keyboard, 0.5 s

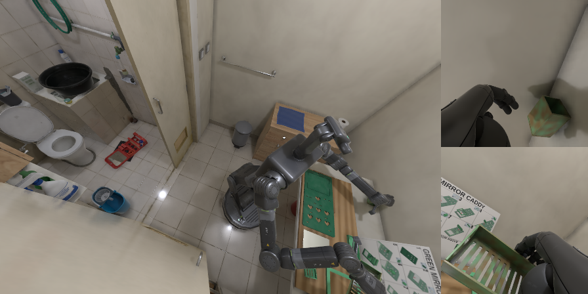R 705 804 -170, 32 89 -33, 64 -46 -62, 70, tips 15 2 124, 21 86 125, 4 86 125, -13 86 121, -28 89 109. L 1257 1003 261, 44 74 51, -86 19 47, 64, tips 15 -8 124, 24 -87 126, 6 -86 125, -10 -40 66, -22 -39 60. Base. Camera 1964, 8 84 54, 100 -9 0

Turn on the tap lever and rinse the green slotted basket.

R> x15 L> d14 f21 s17 i3 q1 x1
